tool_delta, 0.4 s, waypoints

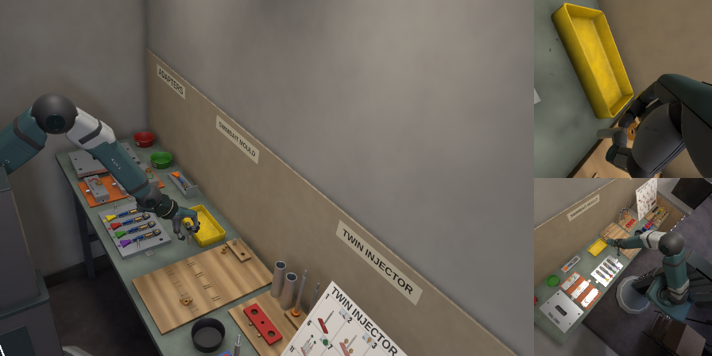R -140 1000 1060, 28 93 -24, 65 0 76, 1, tips 18 34 106, 18 56 109, 7 45 63. Base. Camera 1069, 7 57 82, 99 -12 0

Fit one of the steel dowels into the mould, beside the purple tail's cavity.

R583462479498502489499t500504498i501495497 B500500500
